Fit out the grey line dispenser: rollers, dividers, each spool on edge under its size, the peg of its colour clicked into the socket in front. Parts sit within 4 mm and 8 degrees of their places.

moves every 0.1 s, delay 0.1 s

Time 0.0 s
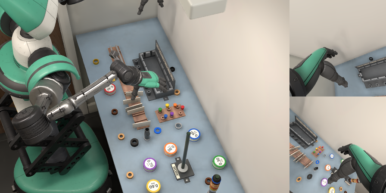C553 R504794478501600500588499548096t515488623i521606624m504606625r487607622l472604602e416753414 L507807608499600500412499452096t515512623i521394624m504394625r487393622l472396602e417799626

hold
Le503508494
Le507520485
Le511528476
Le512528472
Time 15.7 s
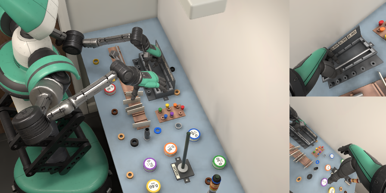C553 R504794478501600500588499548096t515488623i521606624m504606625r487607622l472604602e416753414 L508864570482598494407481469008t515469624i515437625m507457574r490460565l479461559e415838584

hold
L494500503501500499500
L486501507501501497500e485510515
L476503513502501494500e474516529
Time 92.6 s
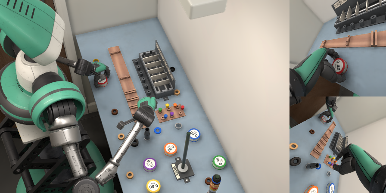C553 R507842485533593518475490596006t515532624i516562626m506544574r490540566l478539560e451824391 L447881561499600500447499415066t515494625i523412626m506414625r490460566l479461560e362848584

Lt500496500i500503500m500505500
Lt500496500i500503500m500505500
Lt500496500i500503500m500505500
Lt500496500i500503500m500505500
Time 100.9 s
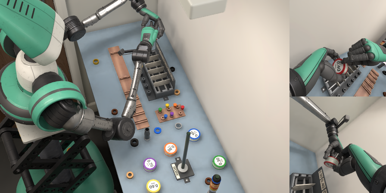C553 R509832589531573561503435576010t515529624i516563625m506545564r490542556l478541551e476838463 L509838595497565424400500504056t516492625i524421625m506421626r490457556l478458551e416824594

R498495496498499500500 L500499501t500509500i500488500m500488500r500500503
R496494492496498498500 L500500503t499506500r500501504l501502505
R496501493492497496500 L500501504t499502500i500495500r500503504l500501504
R497510496488496494500 L500501505r500502506l501501506
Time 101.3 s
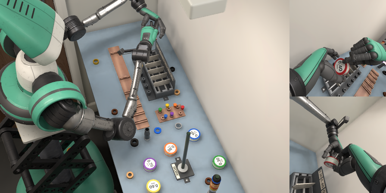C553 R509831588530574560501437578010t515529624i516563625m506545563r490542556l478542551e477837462 L509837596497565424400500504074t516499625i524410626m506410626r490458559l478459552e416824594

R497516500486495493500 L500501507
R498518501485494492500 L500501508r500500504l501501504
R498519500484494492500 L500502509l500500502
R498518499484494491500 L500502508l500500501
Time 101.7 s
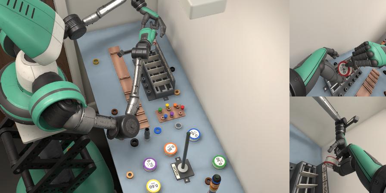C553 R508837587534581548491452587010t515529624i516563625m506545563r490542556l478542551e482832463 L510838598497565424400500504075t515498625i524409626m506408626r490460564l479461558e417822594

R497519500484494491500 L500501509r500500501
R497519500484494492500 L499500509
R497519500485494492500 L498499507
R498519500485494492500 L497496505
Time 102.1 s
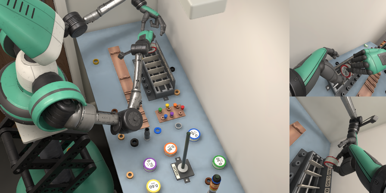C553 R507846586542585531477477595010t515529624i516563625m506545563r490542556l478542551e485826468 L509839602497565424400500504075t515498625i524409626m506408626r490460566l479461559e418819596

R498519501486495493500 L496495503
R499518501489496494500 L496494501
R500517501493497496500 L497496499
R502515500496498498500 L498496499
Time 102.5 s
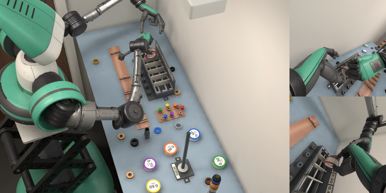C553 R507853586549585519470496595010t515529624i516563625m506545563r490542556l478542551e485824472 L508837604497565424400500504075t515498625i524409626m506408626r490460566l479461559e417819596

R501509500498499499500 L498497499
R500504500
hold
R500500500
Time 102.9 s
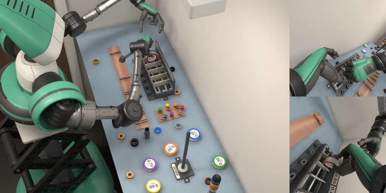C553 R507857586550585517468500595010t515529624i516563625m506545563r490542556l478542551e484824473 L507836603497565424400500504075t515498625i524409626m506408626r490460566l479461559e417820596

hold
L500499499
hold
hold
R502503500501501500500
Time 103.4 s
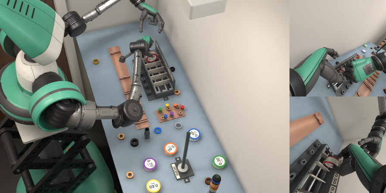C553 R508857586550585517468499595010t515529624i516563625m506545563r490542556l478542551e484824473 L507836603497565424400500504075t515498625i524409626m506408626r490460566l479461559e417820596

R504508500502502500500
R504513500
R502515500
R500514501t502512497m500500499r499501500
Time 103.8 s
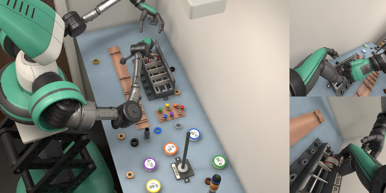C553 R509861586550585518470498595010t515529624i516563625m506545563r490542556l478542551e483826472 L507836603497565424400500504075t515498625i524409626m506408626r490460566l479461559e417820596

R499513500
R500509500
R500506500
R500502500501500500500
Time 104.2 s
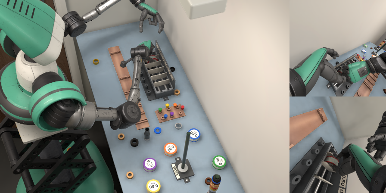C553 R509866586550585518470498595010t515529624i516563625m506545562r489543556l478542551e482827472 L507836603497565424400500504075t515498625i524409626m506408626r490460566l479461559e417820596

hold
hold
hold
R500500500t501506499i501495499
R500501500t499500500i500499500
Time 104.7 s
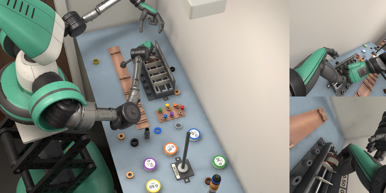C553 R509866586550585518470497595010t515529624i516563625m506545562r489543556l478542551e482827472 L507836603497565424400500504075t515498625i524409626m506408626r490460566l479461559e417820596

Rt500499500i500501500
Rt500498500i500501500
R500500500t501498500i500502500
R500497500i500502500
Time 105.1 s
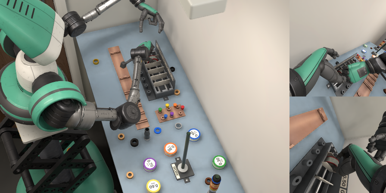C553 R509866586550585518470497595013t515526624i516565626m506545562r489543556l478542551e482827472 L507836603497565424400500504075t515498625i524409626m506408626r490460566l479461559e417820596

R498491499t500498500
R495484498t499500500i500502500m500499505r500498503l500499501
R492478497m500498507r500498506l501498505
R490476497i500502500m500498508r500499504l500498504
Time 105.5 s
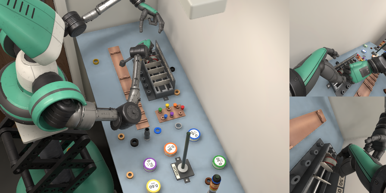C553 R508862586550585518470497595015t515525624i516567626m506544565r490542557l478541551e483827472 L507836603497565424400500504075t515498625i524409626m506408626r490460566l479461559e417820596

R491479497m500500503r500500503l501499506
R492486498m500500502r500500502
R496493498m500500502l501500504
R498497499m500499503r500500502
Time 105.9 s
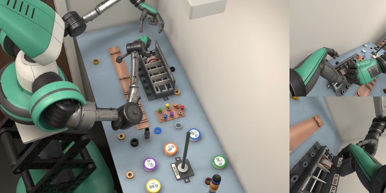C553 R504855585550584518470497595015t515526624i516569626m506543570r490541562l478539557e484825471 L507836603497565424400500504075t515498625i524409626m506408626r490460566l479461559e417820596

Rm500500502r500500502
Rm500500502r500500502
Rm500501502r500500502
Rt500499500i499502500
Rt500491502i500511502m499501510
Rt500478502i503522502m498513534
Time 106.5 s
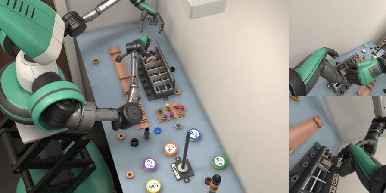C553 R504855585550585518470497595016t515525624i515570626m506543574r490541565l479540559e484825471 L507836603497565424400500504075t515498625i524409626m506408626r490460566l479461559e417820596

Rt500470500i506527500m498542548
Rt501471497i506523498m499555541
Ri506516497m502547519r500499501
Rm502528503
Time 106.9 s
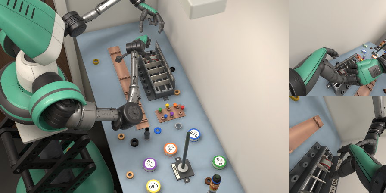C553 R504855585550585518470497595084t515494625i521600626m504586625r490541565l479540559e484825471 L507836603497565424400500504075t515498625i524409626m506408626r490460566l479461559e417820596

Ri502504499m502513499
hold
hold
R502500491500502501500t499509501i500494501m500494500
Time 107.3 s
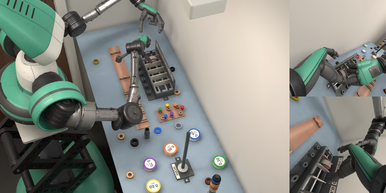C553 R504855585550585518470497595096t516488623i524605624m506606625r490540566l479540559e484825471 L507836603497565424400500504075t515498625i524409626m506408626r490460566l479461559e417820596

R504501481500505503500t499514501i500489501m500488500
R507503467501509505500t500508501i500487501m500488500
R509504458502512506500t500505500i500496500m500495500
R511505451502514507500t500502500i500497500m500496500
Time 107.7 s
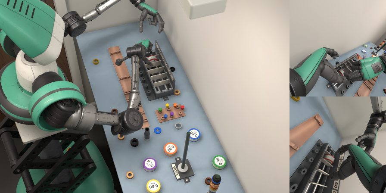C553 R506856576548587515479495598079t515499625i524593626m506594625r490540566l479540559e485827465 L507836603497565424400500504075t515498625i524409626m506408626r490460566l479461559e417820596

R511505449502515507500t500505500i500501500m500499500r500500499
R512506447501515507500t500502500i500499500m500498500r500501500
R512506446501515507500t500502500m500499500e496501453
R512506446501515508500t500506500i500497500m500496500r500500499l500500499
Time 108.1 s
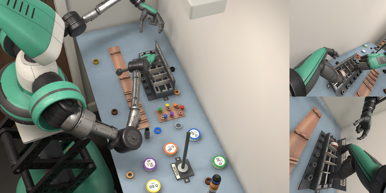C553 R511858555541591508499491600075t515503624i524593626m506592625r490540566l479540559e484831447 L507836603497565424400500504075t515498625i524409626m506408626r490460566l479461559e417820596

R512506446502516508500t500501500i500501500m500499500r501500500l500499500
R512505447502516508500t500498500i500499500
R512505447501515507500r500500501
R512505447501515507500
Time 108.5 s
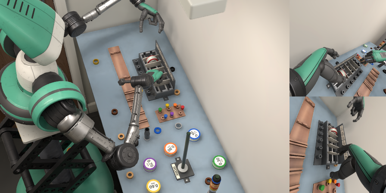C553 R515860533533594503522489597073t515504625i524592626m506591625r491540566l479539559e481830428 L507836603497565424400500504075t515498625i524409626m506408626r490460566l479461559e417820596

R513506446501515508500
R513506446502515508500
R513506446502515507500
R512506446501515507500
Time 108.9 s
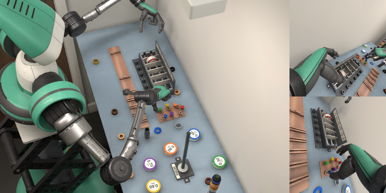C553 R520863511523597500542490590074t515502625i524592626m506591625r490540566l479539559e476824410 L507836603497565424400500504075t515498625i524409626m506408626r490460566l479461559e417820596

R512506446501515508500
R512505446502515508500
R512505446502515507500
R512506446501515507500
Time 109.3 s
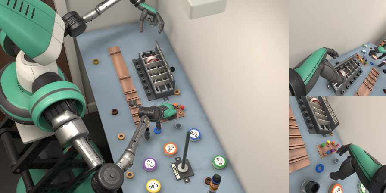C553 R526865487512599499563493577074t515502625i524592626m506591625r490540566l479539559e469805392 L507836603497565424400500504075t515498625i524409626m506408626r490460566l479461559e417820596

R512506448501515507500
R511507453501513507500
R509509461501511506500
R505512476501507504500
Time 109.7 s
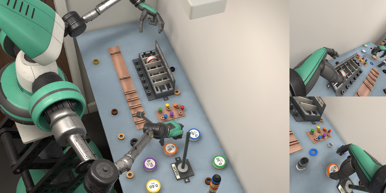C553 R530868468502600500577498564074t515502625i524592626m506591625r490540566l479539559e466787388 L507836603497565424400500504075t515498625i524409626m506408626r490460566l479461559e417820596

R502513488
R501510496500501500500
hold
hold
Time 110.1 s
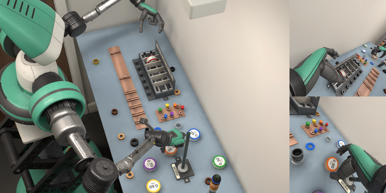C553 R531872465501600500579499562074t515502625i524592626m506591625r490540566l479539559e466787388 L507836603497565424400500504075t515498625i524409626m506408626r490460566l479461559e417820596

hold
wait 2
R499504500
R498509500
R498514500
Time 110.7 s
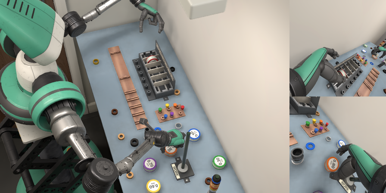C553 R531873465501600500579499562074t515502625i524592626m506591625r490540566l479539559e466788388 L507836603497565424400500504075t515498625i524409626m506408626r490460566l479461559e417820596

R499516500
R500516500
R500512500
R500507500
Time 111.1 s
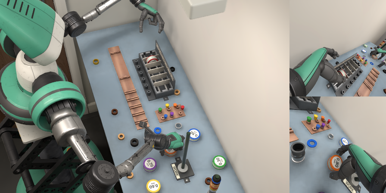C553 R530879465501600500579499562074t515502625i524592626m506591625r490540566l479539559e466793388 L507836603497565424400500504075t515498625i524409626m506408626r490460566l479461559e417820596

hold
hold
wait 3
R500498499
hold
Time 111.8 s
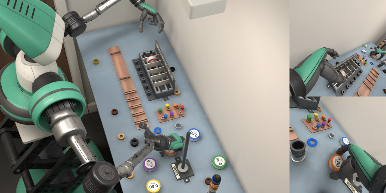C553 R530881465501600500579499562074t515502625i524592626m506591625r490540566l479539559e466795388 L507836603497565424400500504075t515498625i524409626m506408626r490460566l479461559e417820596

hold
hold
Rt500502500i500498500m500497500
Rt500504500i500496500m500495500
Rt500504500m500495500
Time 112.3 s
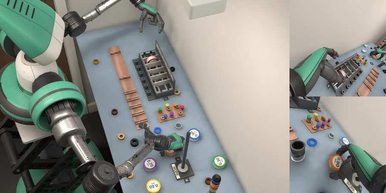C553 R530880465501600500579499562071t515504625i524590626m506589625r490540566l479539559e466794388 L507836603497565424400500504075t515498625i524409626m506408626r490460566l479461559e417820596

Rt500504500i500496500m500495500
Rt500504500i500496500m500495500
Rt500504500i500496500m500495500
Rt500504500i500496500m500495500
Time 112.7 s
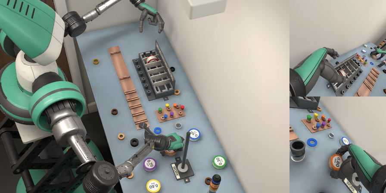C553 R530880465501600500579499562060t515508625i524585626m506583625r490540566l479539559e466794388 L507836603497565424400500504075t515498625i524409626m506408626r490460566l479461559e417820596

Rt500504500i500496500m500495500
Rt500504500i500496500m500495500
Rt500499500i500495500m500500499
Ri500495500m500501500
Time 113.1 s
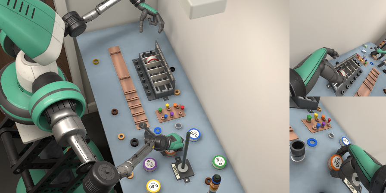C553 R530880465501600500579499562055t515510625i524580626m506579625r490540566l479539559e466794388 L507836603497565424400500504075t515498625i524409626m506408626r490460566l479461559e417820596

Ri500495500
Rt500505500i500499500m500498500r500500499
Rt500512499i500498499m500495499r500500498l500501499
Rt501517498i500496499m500492498r500500497l501500497
Ri499493499r500500497l501501497
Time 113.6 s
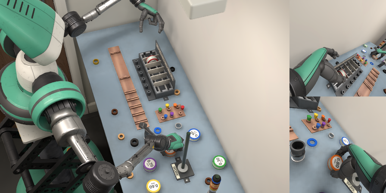C553 R530880465501600500579499562054t515510624i524579626m506579625r490540566l478539559e466794388 L507836603497565424400500504075t515498625i524409626m506408626r490460566l479461559e417820596

Rt501515498i499491499m500491498r500500497
Rr500500497l501501498
Rt501515499r500500497l500500498
Rm500492499r500500497l500500498
hold
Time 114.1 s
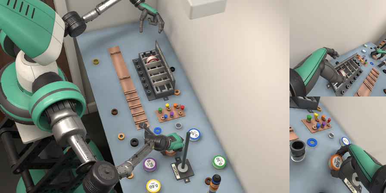C553 R530880465501600500579499562052t515512624i524578625m506579625r490540561l479540555e466794388 L507836603497565424400500504075t515498625i524409626m506408626r490460566l479461559e417820596

Rr500501497l500501498
Li499499500m500501500
Lt500503500i498495500m499513497
Rr500501498l500501498 Lt500508500i495490500m499535482
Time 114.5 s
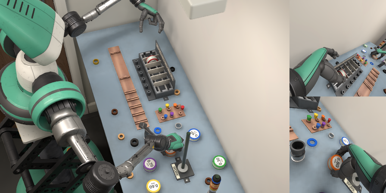C553 R530880465501600500579499562052t515511624i524578625m506578625r490541558l479541553e466794388 L507836603497565424400500504075t515498625i523408626m506409626r490460566l479461559e417820596

Lt500512499i493490499m499542463
Lt500511498i493491498m501533454
Rr499502499 Li496496498
Lm501504485
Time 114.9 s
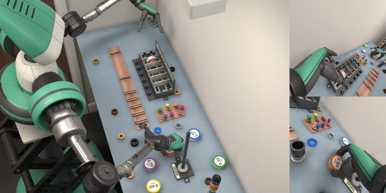C553 R530880465501600500579499562052t515511624i524578625m506578625r490542556l478542551e466794388 L507836603497565424400500504069t515510624i516398625m505454584r490460566l479461559e417820596

Lm500501495
hold
hold
R500493500 L500499494501501497500t500491501i500504500
R500486500 L500499487504502494500t500485501i500510500
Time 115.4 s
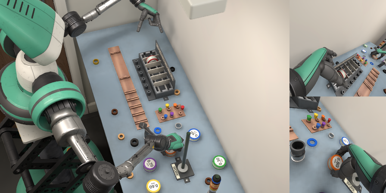C553 R530880465501600500579499562052t515511624i524578625m506578625r490543556l478542551e466794388 L507836603497565424400500504070t515512623i515398625m506456574r490460566l479461559e417820596

R500479501 L500499477507504489500t500484501i500510500
R499476502501500501500 L499498471509505486500t500486500
R500475509504501503500 L500498466509505484500t500486500i500507499
R500477519507502505500 L500498464510505484500t500486500i500511500
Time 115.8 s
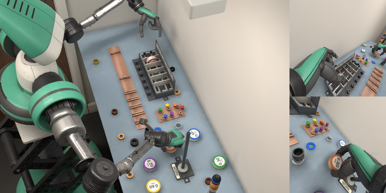C553 R530872465500600501579499562052t515511624i524578625m506578625r490543556l478542551e466788388 L508836594503572431402515511045t515494624i515410625m506456574r490460566l479461559e413827594

R500482527510503506500 L500498464510505484500t500487500i500512500
R500486530512503507500 L500498464510506483500i500512500
R500488532513503508500 L500499464510506483500t500499500i500505500
R500488533513503508500 L500499463510506483500t500499500i500505500
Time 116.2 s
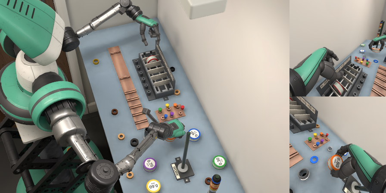C553 R530865476492598515581498558052t515511624i524578625m506578625r490543556l478542551e467792388 L509835579516579442409535522024t515480624i515424625m506457574r490460566l479461559e408837588

R500489532512503507500e505526509 L500499464510505484500t500502500i500502500
R500489532512503507500e506524511 L500499464510505483500t500496499i500507499m500500499r500500499l500500499
R500489532513503508500e506524512 L500500464511506483500t500501500i499501500m501500500r499500500l500501500
R500489532513503508500e506524513 L500500464511506483500t500495499i500505499m500500499r500500499l500500499
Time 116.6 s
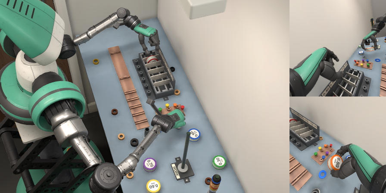C553 R529860490482593532584497555052t515511624i524578625m506578625r490543556l478542551e469803392 L510835565531582452421551534022t515479624i515428625m506457574r490460566l479461559e404843582

R500489532513503507500 L500500464510506484500t500500501i500499500m500500501r500500501l500500501
R500489533512503507500 L500499464510505484500t500497500i500503500r500499500
R500489533512503508500 L500499464510505483500t500501501i500498501r500500501e492508491
R500489532513503508500 L500499464511506483500e490504499
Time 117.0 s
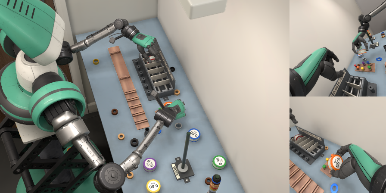C553 R529856504474583549586497551052t515511624i524578625m506578625r490543556l478542551e471813398 L510835551546580461437560549019t515478624i515429625m506457574r490460566l478461560e401848576

R500490531512503507500 L500501465511506483500e492503500
R499491529511503507500 L500501465510506484500
R499492525510502506500 L503504467509505485500e497504493
R500493520508502504500 L506506470507504487500e500500500
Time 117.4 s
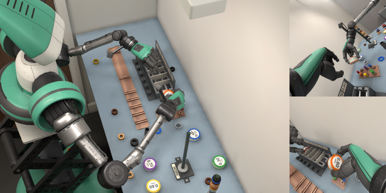C553 R528851518467570563588499547052t515511624i524578625m506578625r490543556l478542551e473822406 L512835535563572469458564564021t515479625i515428626m506457574r490460566l478461560e398850574

R500495514506502503500 L509509479505503492500e503498502
R500497510504501502500 L510510488
R500498505 L507506495
R500499502 L503503498500500499500
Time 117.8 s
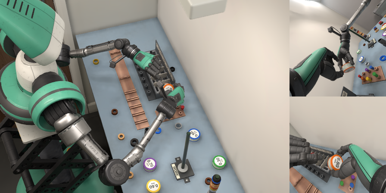C553 R528849523466565568589499546052t515511624i524578625m506578625r490543556l478542551e474825409 L515839529567568471464564568021t515479625i515428626m506457574r490460566l478461560e399849574

R500499500500501500500
hold
hold
L503502499
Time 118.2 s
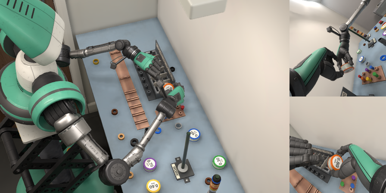C553 R528849523466565568589499545052t515511624i524578625m506578625r490543556l478542551e474825409 L516839529568568471465564568021t515479625i515428626m506457574r490460566l478461560e399849573

L505503498501501501500
L506504497
Rt502516498 L506504497502501500500e506495506
R499500500 L509508496501500500500e507493509
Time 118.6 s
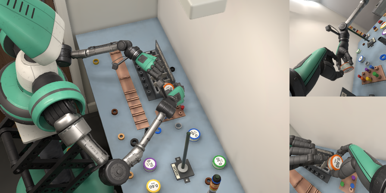C553 R528849523466565568589499545052t515511624i524578625m506578625r490543556l478542551e474825409 L518841528567569471465563569021t515479625i515428626m506457574r490460566l478461560e401848574

L512511496e508494505
L511512495e508496500
L508509496e506497501
L504504498
